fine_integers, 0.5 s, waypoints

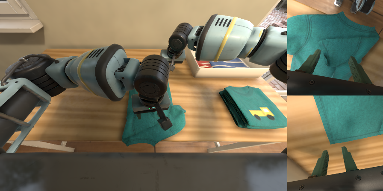R 663 -136 875, 35 1 -94, -1 100 1, 32. L 362 -21 883, 1 -1 -100, -14 99 -1, 68. Base. Head 0 55. Camera 206 1 1239, 57 0 -82, 0 -100 0
66253,-13623,87527,-103,27824,103,3219,36186,-2141,88317,-2259,31204,-212,6836,0,0,0,5,9597

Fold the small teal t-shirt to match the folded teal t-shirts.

66388,-13466,86254,-99,27825,108,3219,35959,-10874,88023,-682,30135,-145,4418,-8,-3,0,4,9584
